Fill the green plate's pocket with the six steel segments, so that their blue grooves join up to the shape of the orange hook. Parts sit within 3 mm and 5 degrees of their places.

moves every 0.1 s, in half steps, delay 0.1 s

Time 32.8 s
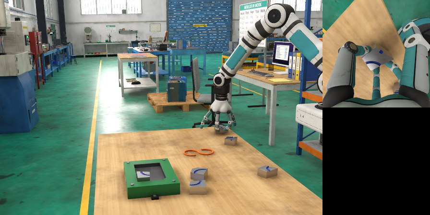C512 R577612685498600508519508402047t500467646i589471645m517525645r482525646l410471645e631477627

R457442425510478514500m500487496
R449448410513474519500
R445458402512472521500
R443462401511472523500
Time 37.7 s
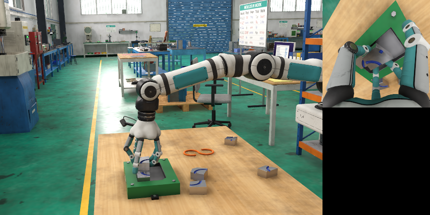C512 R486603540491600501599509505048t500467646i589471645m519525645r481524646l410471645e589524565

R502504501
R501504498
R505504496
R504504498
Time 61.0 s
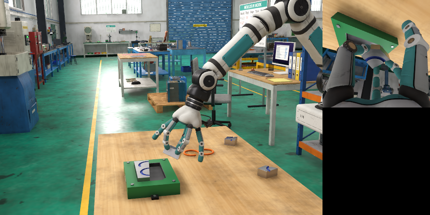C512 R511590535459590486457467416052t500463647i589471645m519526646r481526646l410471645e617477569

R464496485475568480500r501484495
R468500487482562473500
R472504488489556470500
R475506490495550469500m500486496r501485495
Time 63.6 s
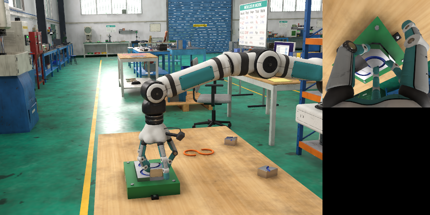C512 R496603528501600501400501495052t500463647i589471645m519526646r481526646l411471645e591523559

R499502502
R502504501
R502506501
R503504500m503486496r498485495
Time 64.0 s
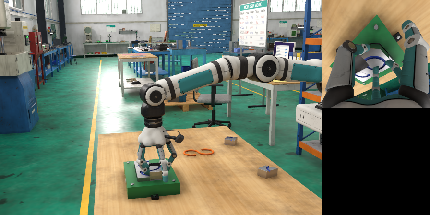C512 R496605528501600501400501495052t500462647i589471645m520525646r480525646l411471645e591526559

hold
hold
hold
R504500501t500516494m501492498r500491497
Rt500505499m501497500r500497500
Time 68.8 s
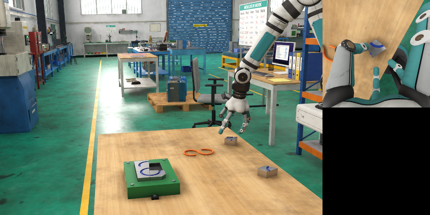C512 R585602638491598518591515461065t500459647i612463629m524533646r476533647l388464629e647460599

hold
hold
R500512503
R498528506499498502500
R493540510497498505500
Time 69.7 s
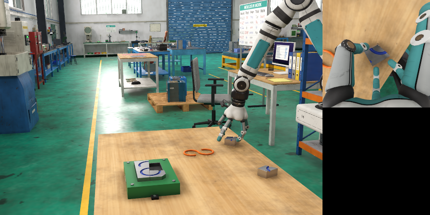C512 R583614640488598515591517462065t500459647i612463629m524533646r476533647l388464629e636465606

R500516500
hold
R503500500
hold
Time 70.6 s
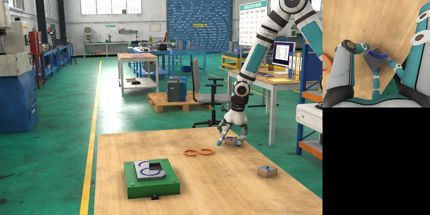C512 R583617640488598515591517462060t500463647i612463629m523531646r478531647l388464629e635466607

Rt500506500m494492501r503496500
Rt500501499m497496500
Rt500506498m499498499r503496499
Rt500513495i496501504m496494496r506491496l501500502
Rt500520492i494502505m493489494r509487494l504501503
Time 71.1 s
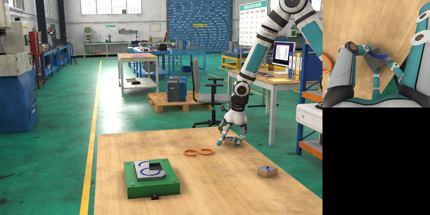C512 R583617640488598515591517462051t500466647i612463629m519527647r481527647l388464629e635466607

Rt500521491i494502505m492487494r509486493l506502505
Ri494502505m494487495r507485494l506502505
Ri494502505l506502505
Ri494502505r505485494l506502505
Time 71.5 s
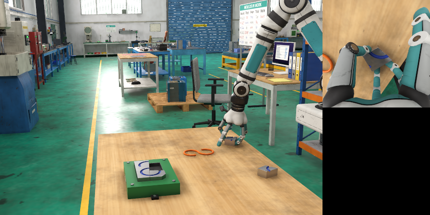C512 R583617640488598515591517462047t500468647i606465635m517526646r483527646l393465634e635466607

Ri494502504m496487495r504485494l506502504
R501490498i495502503l506502504
R500474497l506502504
R489456487500498503500i495502503m497487495r503484494l507502504
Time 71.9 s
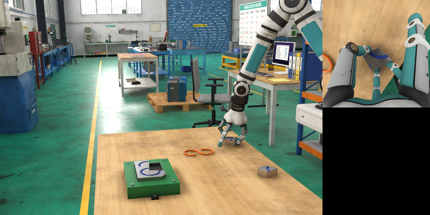C512 R583616639488598515591517462047t500468647i598468640m517526646r483527646l400468639e636465606

R475442470500494507500i494502503l507502504
R458434448501490513500i494502503m497486495l507502504
R442436429502488518500
R431446417499486522500i496501502m498486495r502484494l504501502
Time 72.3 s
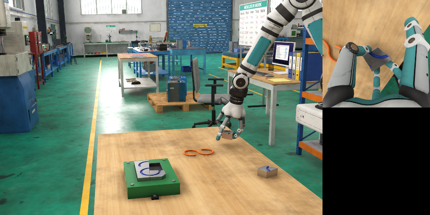C512 R576604631481597514592523467047t500468647i593470643m517526646r483526646l408470643e644460598

R425456412497484522500
R422462410496484519500
R420466409497484515500
R421470407495484511500m499485495r501483494
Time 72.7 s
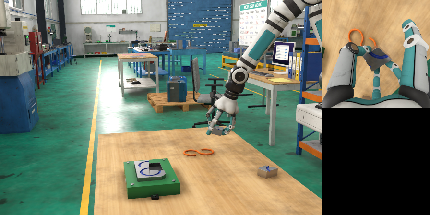C512 R559595612466593510591536477047t500468647i590471645m517526646r483526646l411471645e645460592

R418474408494482508500
R417478407494482505500
R417480407495484504500
R418484408497484505500
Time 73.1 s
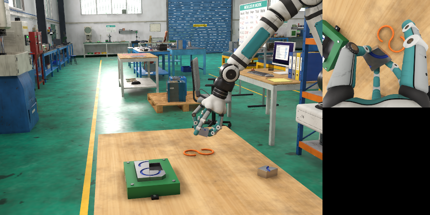C512 R541591591461592503591539487047t500468647i590471645m517526646r483526646l411471645e637463587

R418488408497482505500m501485495r500483494
R418494408498482503500
R418498408500484500500
R420502412505486493500
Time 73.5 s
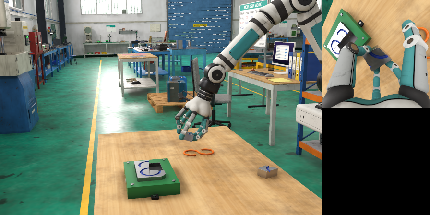C512 R523590570460591497592540499047t500468647i590471645m518526646r483526646l411471645e625469580

R424506417506488487500
R430510423510490483500m501485495r499483494
R437516430511490481500
R448520441511492481500
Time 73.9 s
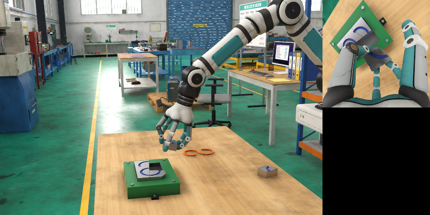C512 R507593552471596500595529509047t500467647i590471645m518526646r482526646l411471645e609484571

R461524455512494484500
R472524470508496489500m502485496r499483495
R483526483
R492518494500498500500
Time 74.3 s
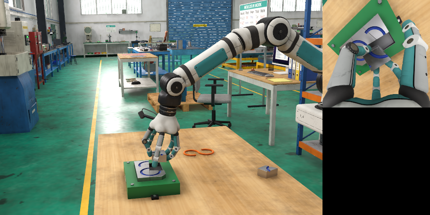C512 R499599543483598506598516515048t500467647i590471645m518526646r482526646l411471645e600498565

R498504499
R502496501
hold
Rm502485495r499483494
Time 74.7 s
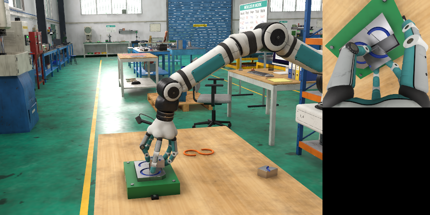C512 R498602542482598506597517516048t500467647i590471645m518526646r481526647l411471645e599499565

hold
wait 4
R502492504
hold
R503494502m503485495r499483494
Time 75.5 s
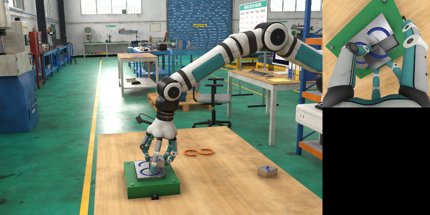C512 R498601542482598506597517516048t500467647i590471645m519526646r481525647l411471645e599499565

hold
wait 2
R503498500501500498500
R504502498501502498500
R504504498
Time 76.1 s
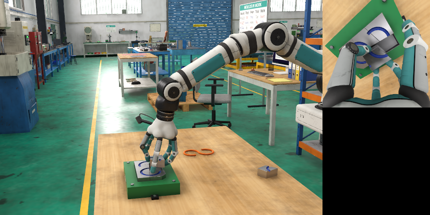C512 R498602542483598506598516515048t500467647i590471645m519525646r481525647l411471645e599500565

R503504500
R502506501
R498504499
R496502495
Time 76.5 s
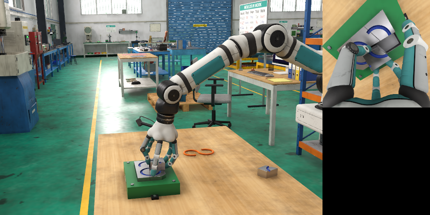C512 R498604542483598507598516515048t500467647i590471645m519525646r481525647l411471645e598501564

R496502495
R498504499
R500504500
R502506501
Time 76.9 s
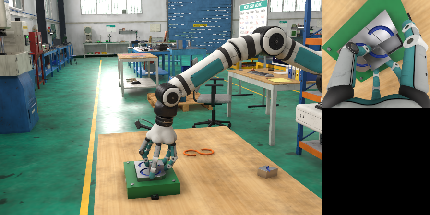C512 R497606541483598507598515515048t500467647i590471645m520525646r481525647l411471645e597503564

R502504501
R504502501
hold
hold
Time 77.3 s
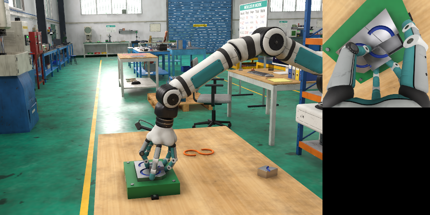C512 R497607541483598507598516515048t500467647i590471645m520525646r481525647l411471645e598503564

R502504501500500497500t500511496m499494498r501493498
R502502501t500499500m500499500r500499500
Rm501500500r499500500
R504498501
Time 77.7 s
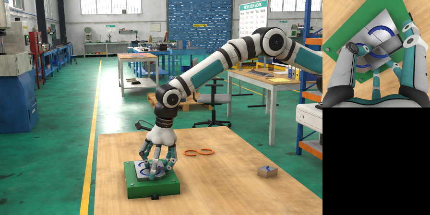C512 R497607541483598506598516515051t500467647i590471645m520527647r481527647l411471645e597504564

R505484503500500500500t500498500m501500499r499500499
R509468504499502502500t500498500m501501500
R524460507497508505500t500494500i502500499m503504500r497504500l498500499
R540462506491512509500i512496493m502505500r497505500l488496494
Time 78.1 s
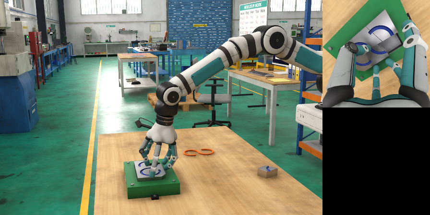C512 R498603541482598506598517513052t500465647i590471645m521526646r480527647l411471645e600498565

R554466507485516514500t500497499i515495491m501504500r497504500l487496492
R566472507480518518500i518494488l487496492
R577474508477522518500i512496491l489497492
R583476510477524515500i509497493l490497492
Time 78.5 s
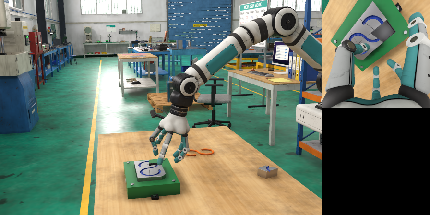C512 R510596542471596497596529498061t500461646i606466635m523531646r477531647l398467637e614480569

R591480510476526513500l492497493
R600484512477530508500i503499497
R608484510480532501500l497499497
R612486508482534494500i501500499
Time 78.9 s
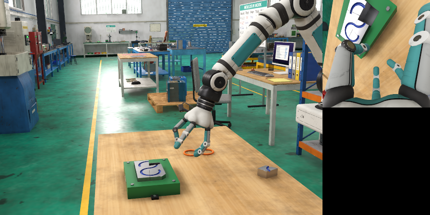C512 R531592543461591488590535472061t500461646i612464630m523531646r477531647l389464630e631467574

R613490509484536491500
R615494511485536490500
R615498511485536487500
R615502508487534484500
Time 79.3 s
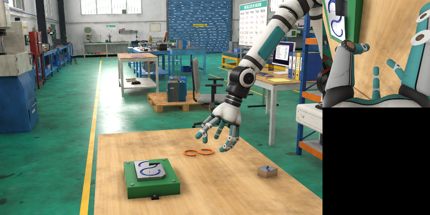C512 R555590545463592487580525445061t500461646i613464629m523531646r477532647l388463629e648459577

R610504507492534477500
R606508509496534470500
R596512509503532465500
R587516508508530464500
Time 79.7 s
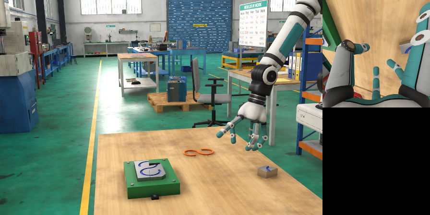C512 R580592547476597491566509425061t500461646i613464629m523531646r477532647l388463629e658456580

R577522506508528469500
R568528504505524476500
R547530504502516487500
R527528504500508493500
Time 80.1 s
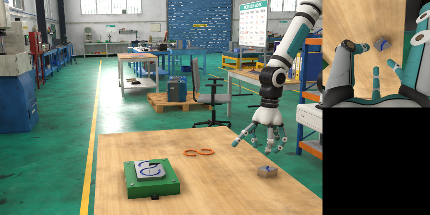C512 R596598548494600498550501414061t500461646i613464629m523531646r477532647l388463629e657457578

R512516504
hold
hold
hold
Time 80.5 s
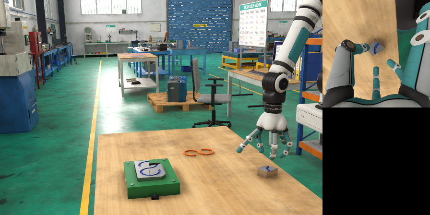C512 R598601548496600498549500413061t500461646i613464629m523531646r477532647l388463629e656457578

hold
hold
hold
R499500502
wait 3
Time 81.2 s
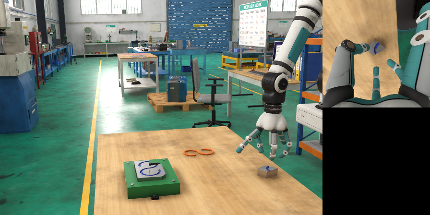C512 R598601548496600498549500413061t500461646i613464629m523531646r477532647l388463629e655457577

R500510503r501499500
R498526503501500498500t500504499i498500502m498497499r503496499l501500502
R496540502502500497500t500500501i500499500m500500501r501499500l499500500
R494546501503500495500t500503499i499500501m498498499r502498499l500500501
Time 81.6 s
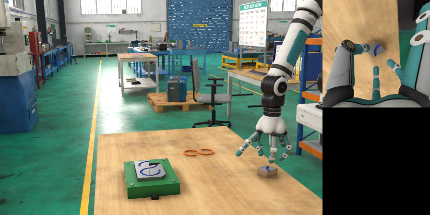C512 R597606548498600499549500413057t500463646i612463630m522530646r479529646l387463629e649459575

R496544502t500499501i501500499m501501501r499501501
R497536500501500498500r499501500
R500524503l500500499
R502514501l499500499
